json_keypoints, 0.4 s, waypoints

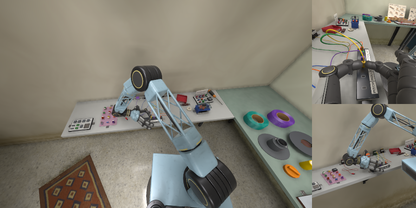R 507 284 55, 6 -93 -35, -100 -8 5, 5, tips 0 -16 159, 30 95 176, 0 12 161, -30 95 176. Camera 17 208 831, 64 4 -77, 6 -100 0
{"arm": {"points": [499.6, 396.2, 97.8, 519.2, 285.2, 54.8, 494.8, 283.1, 56.0], "thumb": [0.0, -15.8, 158.7], "index": [30.3, 95.1, 176.3], "middle": [0.0, 12.0, 160.9], "ring": [-30.3, 94.6, 176.2]}}

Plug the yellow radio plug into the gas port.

{"arm": {"points": [503.7, 373.2, 134.5, 516.2, 284.3, 54.3, 496.4, 282.2, 56.0], "thumb": [0.0, -0.6, 148.6], "index": [30.3, 95.4, 176.1], "middle": [0.0, -12.1, 144.8], "ring": [-30.3, 95.2, 175.9]}}
